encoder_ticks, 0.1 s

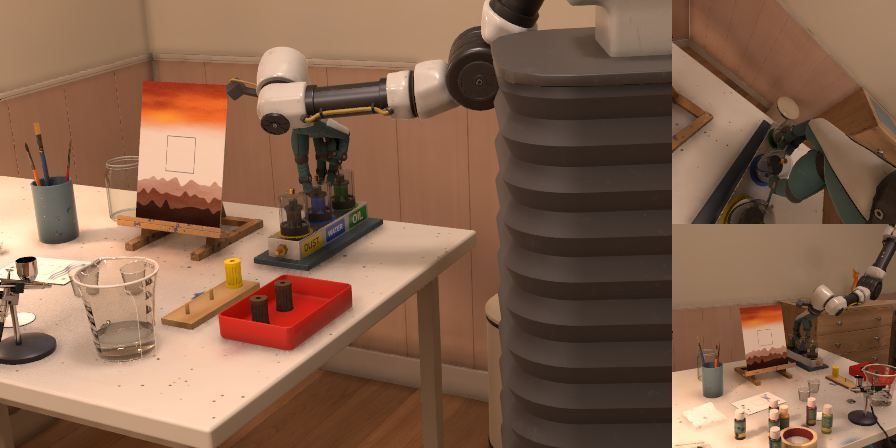R joints 21 14 64 -22 -97 106, 423 -456 839, 0 0 -100, -40 -92 0, 39, tips 15 19 124, 24 74 125, 6 74 125, -10 43 56, -22 42 51. Torso joints 446. Base. Camera 205 1306 1338, 10 -95 -31, -99 -9 -6
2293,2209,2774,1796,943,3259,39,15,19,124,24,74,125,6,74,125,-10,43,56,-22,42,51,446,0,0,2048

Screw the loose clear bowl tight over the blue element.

2283,2210,2787,1794,953,3237,27,15,19,124,24,74,125,6,74,125,-10,43,56,-22,42,51,446,0,0,2048
